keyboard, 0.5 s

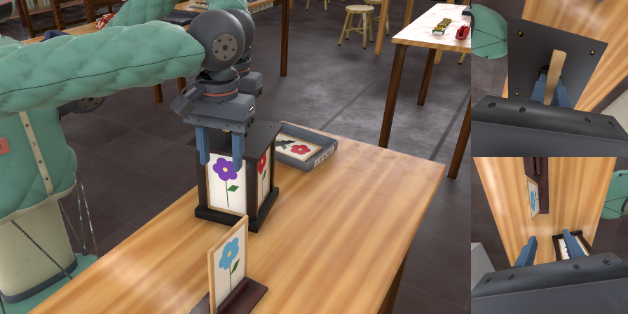R -35 378 615, 0 100 -1, -92 0 39, 51. L -9 422 840, 0 100 1, 92 0 -39, 16. Camera 657, -1 52 86, 100 2 0

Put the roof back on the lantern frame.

L> f1 s1 z38
